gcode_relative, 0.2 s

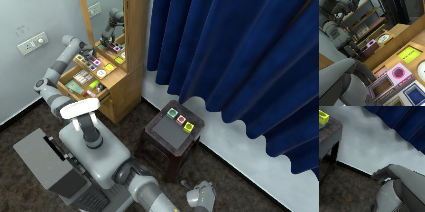R 338 -469 132, 0 0 -100, 97 -25 0, 96, tips 17 -13 122, 29 106 123, 6 107 125, -18 107 121. L 471 678 197, -1 -2 -100, -100 -5 1, 47, tips 17 -15 123, 26 -78 125, 6 -78 125, -13 -41 66. Base. Camera -47 -330 1365, 43 28 -86, 68 -72 11

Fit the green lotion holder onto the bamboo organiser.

T2 G91 G1 X0.1 Y-8.7 Z18.5 A0.0 B0.0 C0.0 S66.0
T2 M100 (thumb) 0.0 7.6 0.0
T2 M100 (index) 1.0 -7.5 0.0
T2 M100 (middle) 0.0 -8.0 0.0
